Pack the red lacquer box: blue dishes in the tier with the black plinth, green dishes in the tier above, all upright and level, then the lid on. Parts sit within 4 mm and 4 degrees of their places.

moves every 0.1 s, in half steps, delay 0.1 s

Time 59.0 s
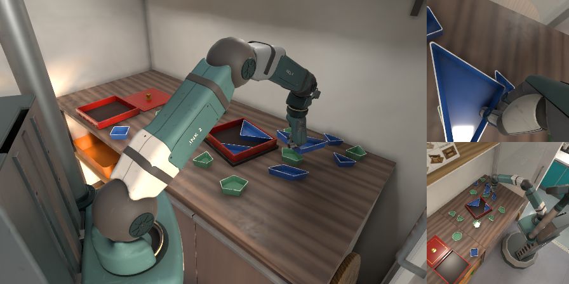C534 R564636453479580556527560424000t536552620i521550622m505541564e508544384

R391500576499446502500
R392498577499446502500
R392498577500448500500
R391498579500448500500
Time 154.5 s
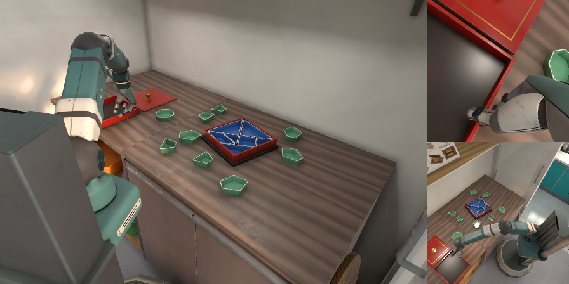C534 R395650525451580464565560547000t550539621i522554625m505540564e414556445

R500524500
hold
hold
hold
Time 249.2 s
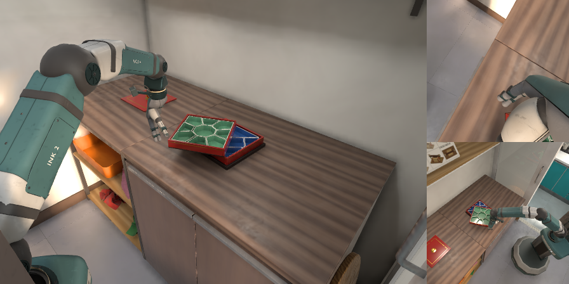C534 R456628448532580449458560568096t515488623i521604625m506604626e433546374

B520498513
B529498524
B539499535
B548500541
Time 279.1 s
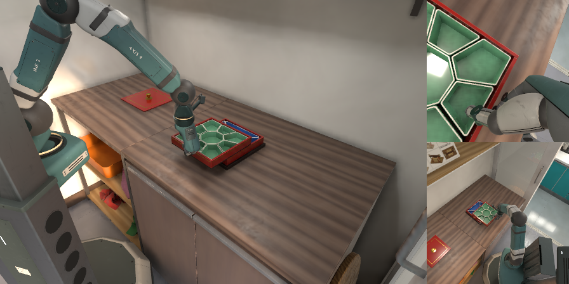C534 R476641445468580551543560433000t554539619i521548621m505540564e412523428

Rt484513499i500502502
hold
Rt485514497
Rt484516493
Rt484518491i500499500
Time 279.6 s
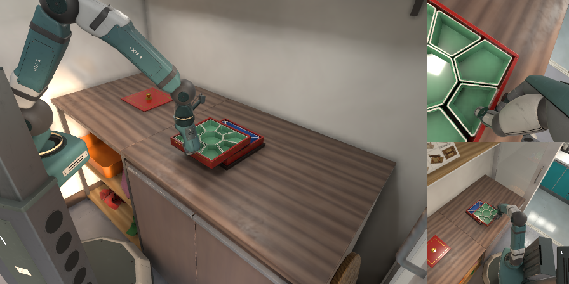C534 R476641445468580551543560433000t542548619i521550623m505540564e412523428

Rt484519490i500497499
Rt485518491i500492497
Rt485515494i500487495
Rt485513497i500486494
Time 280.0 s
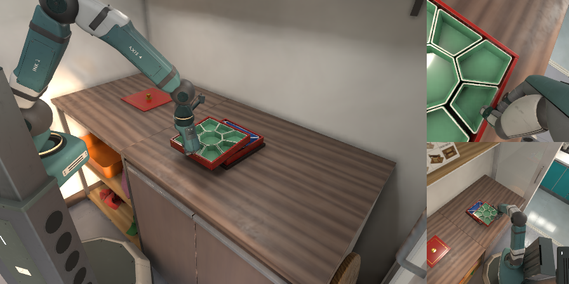C534 R476641445468580551544560433000t538553617i521555625m505540564e412523428

Rt485511499
Rt484508500
R502502501t483503501
Rt482501501
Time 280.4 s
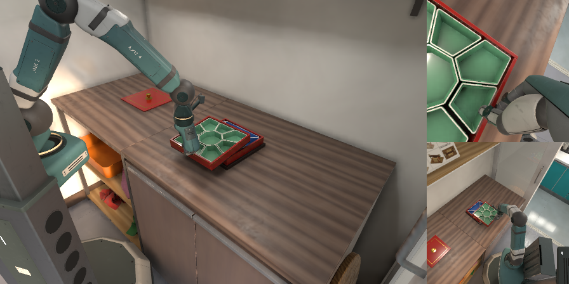C534 R476641445468580551544560433000t539553619i521554625m505540564e412523428

R500498503i499486494
R500492503i499487494
R500488503t482503500
R500488503i498490495
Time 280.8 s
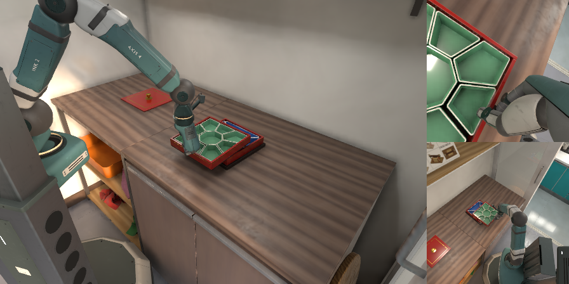C534 R476640445468580551543560433000t539550620i522551624m505540564e411522428

R499488502500502500500i498493496
R496488502500504500500i498496497
R493490505
R492492506500502500500
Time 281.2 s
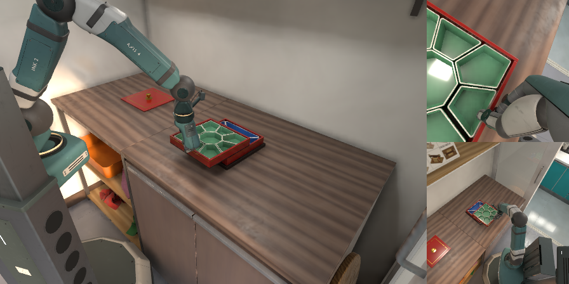C534 R476638446468580551543560432000t537548621i520548622m505540564e410522428

R491498508500502500500i502501501
R491500508t486503499i502502501
R495500506500502500500t485503499i502503501
Rt487501499i502501500
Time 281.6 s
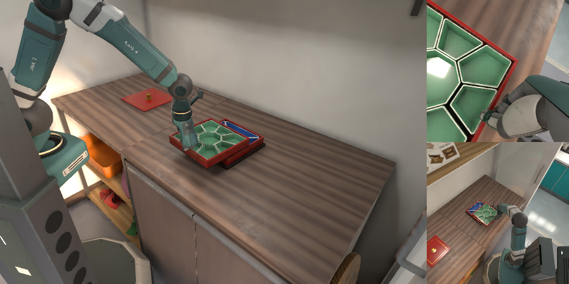C534 R474637447469580551542560432000t530550621i520550623m505540564e408521428

Ri501499500
hold
Rt499492503i500497498
Rt504492503i500497498
Rt504493503
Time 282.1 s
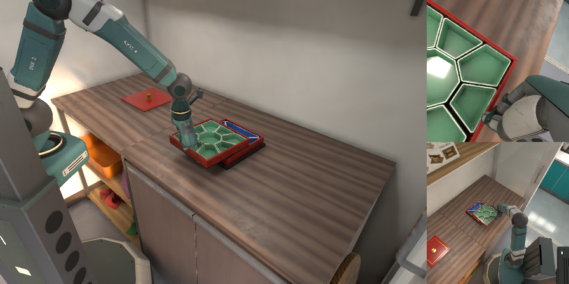C534 R474637447469580552541560432000t530548620i521550623m505540564e408521428

Rt504495501
Rt504498500i500498499
Rt504499500i500497499
Rt504499500i500496499
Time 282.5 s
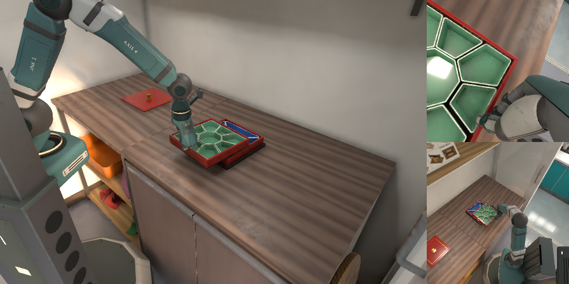C534 R474637447469580552541560432000t536542623i521548622m505540564e408521428

Rt504500499i499496498
Rt504500499
Rt504500499i500501500
Rt504500499i501503501
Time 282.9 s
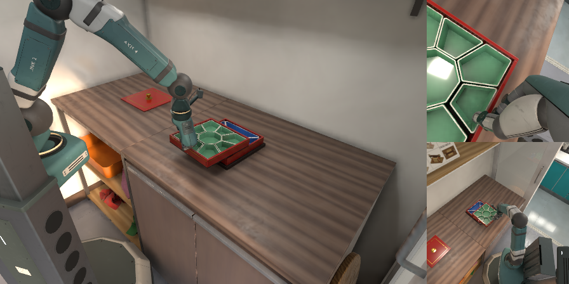C534 R474637447469580552541560432000t541541622i520544620m505540564e408521428

Rt504500499
Rt504500499i500502501
Rt504500499
R498498496500498500500t503500499
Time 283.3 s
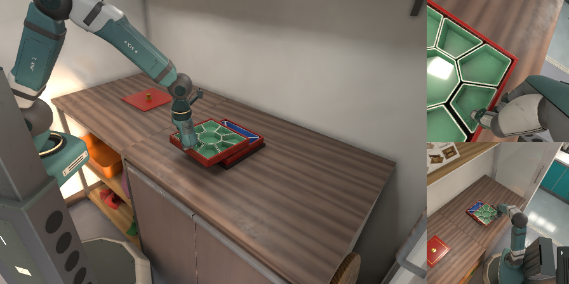C534 R474637447469580552541560432000t546541621i521547621m505540564e408521428

R497498495
R497500495500498500500t501500500
R498504496500498500500
R500506497
